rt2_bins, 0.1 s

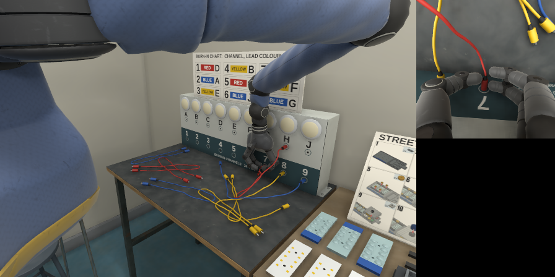R 808 -404 47, 13 -7 -99, 42 91 -1, 12, tips 0 -18 158, 15 16 160, -15 16 160. Base. Camera -148 -495 511, 89 31 -33, 32 -95 -1

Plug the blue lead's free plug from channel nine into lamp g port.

0 128 128 128 128 128 128 225 128 129 128 128 128 128 128 127 128 128 128 128
